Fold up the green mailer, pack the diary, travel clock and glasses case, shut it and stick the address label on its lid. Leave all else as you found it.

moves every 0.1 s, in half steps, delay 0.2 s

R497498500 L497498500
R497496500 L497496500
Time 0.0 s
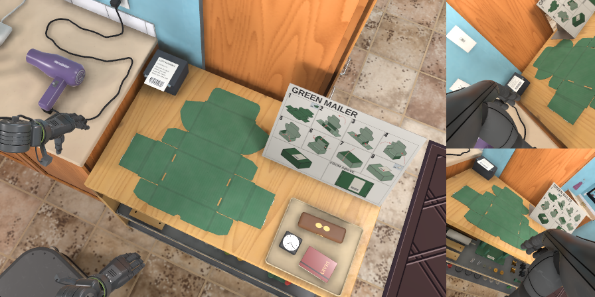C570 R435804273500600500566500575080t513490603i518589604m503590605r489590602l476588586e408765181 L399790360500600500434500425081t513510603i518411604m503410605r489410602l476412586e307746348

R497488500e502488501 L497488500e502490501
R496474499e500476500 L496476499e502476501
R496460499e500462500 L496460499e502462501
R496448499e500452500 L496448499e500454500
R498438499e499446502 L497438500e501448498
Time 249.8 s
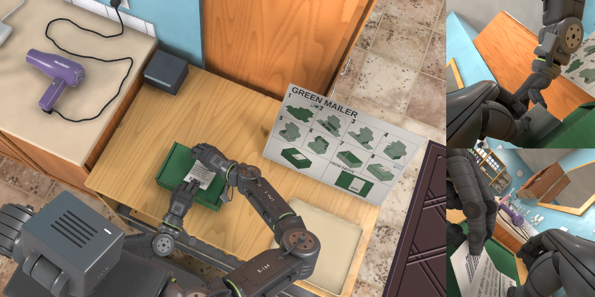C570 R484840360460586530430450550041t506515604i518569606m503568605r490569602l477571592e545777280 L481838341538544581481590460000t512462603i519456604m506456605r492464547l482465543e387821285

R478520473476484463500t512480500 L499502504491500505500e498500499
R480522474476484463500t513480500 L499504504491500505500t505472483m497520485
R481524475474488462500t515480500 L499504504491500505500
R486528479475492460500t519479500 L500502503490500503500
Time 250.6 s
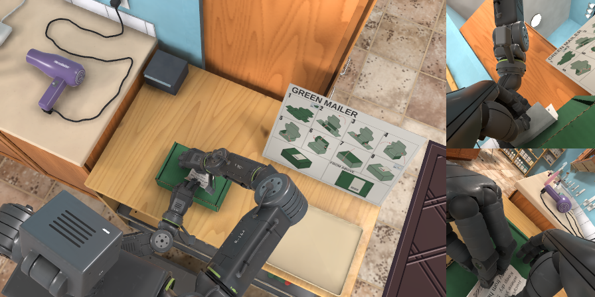C570 R478843355498600503411497545052t505504604i518569606m503569605r490569602l477571592e532747305 L481840341535555575477583450000t512462603i519456604m506455605r492464547l482465543e387821283

Rt513502499i500499500 L500496500500500500500
Rt507507500 L500496500
Rt503509500i500497500m501498501
Rt500511500m501497501
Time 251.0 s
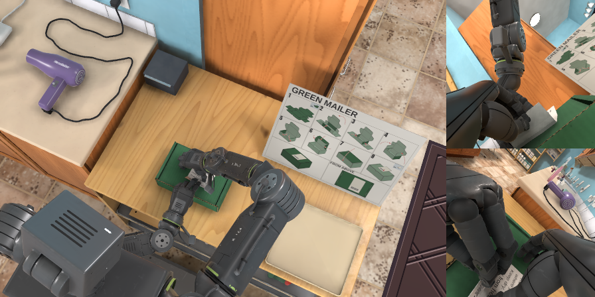C570 R479844354499600501411498545063t525495603i518571605m503571605r490569602l477571592e530744307 L481840342535556575476583450000t512462603i519456604m506455605r492464547l482465543e387821282

Rt497512500i500496499
Rt495512500m501497501 Li496518490m497522484
R499516494t494511500i500499500m501496501
Rt493511501i500501501 L500500500500500500500
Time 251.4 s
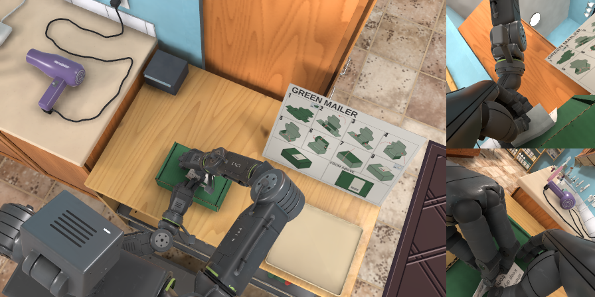C570 R479844354499600501411499545054t527503603i518568605m503571605r490569602l477571592e530744307 L481840342535556575476583450000t511462603i519457604m506455605r492464547l482465543e387821282

Rt492511501
Rt490512501i500501500m501495501 Lt508472484m497522483
Rt489513501
Rt488514500m502495501 L500500500
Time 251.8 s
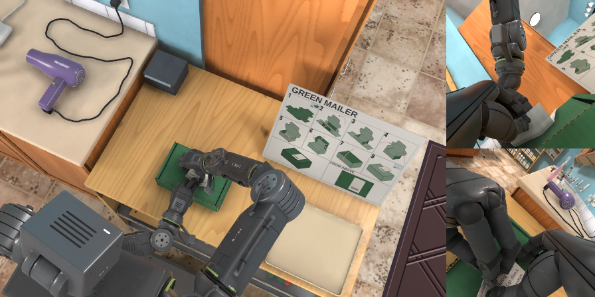C570 R479844354499600501411498546052t525505604i518568606m503570605r490569602l477571592e530744307 L481840342535556575476583450000t510462603i519457604m506455605r492464547l482465543e387821283

Rt487515500
Rt486516499
Rt487516499
Rt486517499 Lt507475487i497515492m498519487
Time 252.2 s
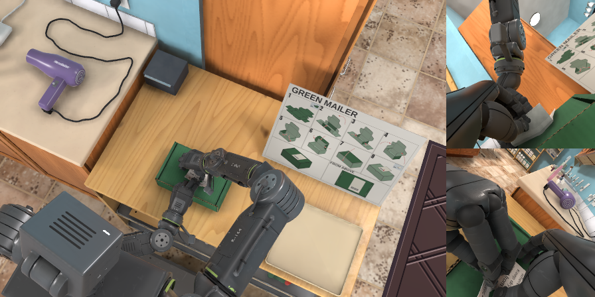C570 R479844353499600501411499546050t521506604i518569605m504568605r490569602l477571592e530744307 L481840342535556575476583450000t511463603i519457604m506455605r492464547l482465543e387821283

R502518501t485518498 L501498498t503489496i499506497m499509495
R502518507t484518498m500497501 L501496498t500501500i500499500m500499500
R504518508t486518497 L500496497
R504518511t488518497m500498501 L500496497t500501499i500498500m500498500
